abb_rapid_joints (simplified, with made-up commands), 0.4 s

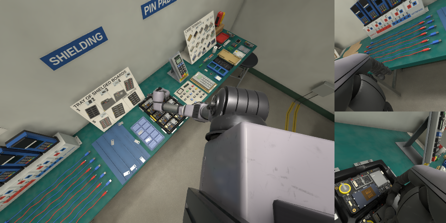R joints -2 22 68 -15 -71 103, 339 -559 9, 1 1 -100, -12 -99 -1, 0, tips 15 35 109, 21 54 110, 5 43 74, -11 40 66, -27 37 59. L joints -43 42 134 9 -52 37, 299 360 194, 0 0 -100, -100 0 0, 96, tips 15 12 123, 26 -105 124, 5 -106 125, -16 -106 122, -40 -102 103. Torso joints 614. Base. Head -76 66. Camera 174 -58 900, 10 -40 -91, -97 -24 0
T_ROB_R: MoveAbsJ [-2.2,21.9,68.1,-15.2,-70.8,102.6], v10, fine, tool0;
T_ROB_R: g_MoveTo 0.0;
T_ROB_R: Set_thumb [15.4,35.4,108.8];
T_ROB_R: Set_index [21.5,53.9,109.9];
T_ROB_R: Set_middle [5.0,43.4,74.5];
T_ROB_R: Set_ring [-11.3,40.0,66.4];
T_ROB_R: Set_little [-27.0,37.2,59.5];
T_ROB_L: MoveAbsJ [-42.8,42.5,134.4,8.6,-52.3,36.8], v10, fine, tool0;
T_ROB_L: g_MoveTo 96.0;
T_ROB_L: Set_thumb [15.0,12.0,123.1];
T_ROB_L: Set_index [25.9,-105.5,124.4];
T_ROB_L: Set_middle [5.0,-106.2,125.3];
T_ROB_L: Set_ring [-16.1,-106.3,121.7];
T_ROB_L: Set_little [-39.7,-102.0,103.2];
Set_torso [613.8];
Set_base [0.0,0.0,0.0];
Set_head [-76.0,65.8];

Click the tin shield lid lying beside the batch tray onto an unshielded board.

T_ROB_R: MoveAbsJ [9.8,19.4,55.5,-11.8,-86.9,124.1], v150, fine, tool0;
T_ROB_R: Set_thumb [15.4,42.7,108.0];
T_ROB_R: Set_index [21.5,49.5,110.0];
T_ROB_R: Set_middle [5.0,43.7,74.7];
T_ROB_R: Set_ring [-11.6,39.9,66.6];
T_ROB_R: Set_little [-26.5,37.3,59.5];
T_ROB_L: MoveAbsJ [-43.2,43.1,134.4,8.5,-51.9,37.5], v10, fine, tool0;
Set_base [0.1,0.0,0.0];
Set_head [-75.9,65.8];
